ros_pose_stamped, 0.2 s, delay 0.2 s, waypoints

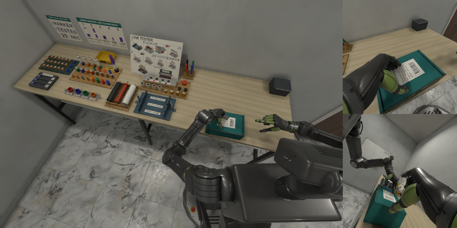R 360 -163 970, 16 80 -57, 21 54 82, 72, tips 15 -12 123, 15 105 124, 7 44 74, -10 41 66, -21 39 59. L 431 19 903, -20 -48 -85, -92 38 0, 68, tips 15 -5 125, 21 -88 126, 4 -88 126, -11 -88 121, -28 -90 109. Base. Camera -6 339 1783, 49 1 -87, -2 -100 -2
right_pose: {position: {x: 0.3602, y: -0.1631, z: 0.9695}, orientation: {x: 0.131, y: 0.877, z: 0.463, w: 0.024}}
right_gripper: {position: 0.0717}
right_thumb: {thumb_x: 0.0154, thumb_y: -0.0121, thumb_z: 0.1230}
right_index: {index_x: 0.0149, index_y: 0.1053, index_z: 0.1238}
right_middle: {middle_x: 0.0067, middle_y: 0.0438, middle_z: 0.0737}
right_ring: {ring_x: -0.0098, ring_y: 0.0407, ring_z: 0.0659}
right_little: {little_x: -0.0214, little_y: 0.0393, little_z: 0.0594}
left_pose: {position: {x: 0.4307, y: 0.0193, z: 0.9030}, orientation: {x: 0.536, y: -0.800, z: 0.149, w: 0.226}}
left_gripper: {position: 0.0676}
left_thumb: {thumb_x: 0.0146, thumb_y: -0.0055, thumb_z: 0.1249}
left_index: {index_x: 0.0207, index_y: -0.0877, index_z: 0.1258}
left_middle: {middle_x: 0.0040, middle_y: -0.0885, middle_z: 0.1255}
left_ring: {ring_x: -0.0108, ring_y: -0.0879, ring_z: 0.1209}
left_little: {little_x: -0.0276, little_y: -0.0896, little_z: 0.1091}
base: {forward: 0.0000, left: 0.0000, turn_left: 0.000}

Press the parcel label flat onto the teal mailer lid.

right_pose: {position: {x: 0.3622, y: -0.1631, z: 0.9695}, orientation: {x: 0.131, y: 0.877, z: 0.462, w: 0.023}}
right_thumb: {thumb_x: 0.0154, thumb_y: -0.0125, thumb_z: 0.1233}
right_index: {index_x: 0.0149, index_y: 0.1055, index_z: 0.1238}
right_middle: {middle_x: 0.0067, middle_y: 0.0438, middle_z: 0.0738}
right_ring: {ring_x: -0.0098, ring_y: 0.0406, ring_z: 0.0653}
right_little: {little_x: -0.0207, little_y: 0.0389, little_z: 0.0594}
left_pose: {position: {x: 0.4207, y: 0.0195, z: 0.9080}, orientation: {x: 0.543, y: -0.796, z: 0.143, w: 0.227}}
left_thumb: {thumb_x: 0.0146, thumb_y: -0.0053, thumb_z: 0.1249}
left_index: {index_x: 0.0204, index_y: -0.0886, index_z: 0.1258}
left_middle: {middle_x: 0.0040, middle_y: -0.0887, middle_z: 0.1256}
left_ring: {ring_x: -0.0137, ring_y: -0.0894, ring_z: 0.1219}
left_little: {little_x: -0.0279, little_y: -0.0911, little_z: 0.1090}
base: {forward: -0.0001, left: 0.0000, turn_left: 0.000}
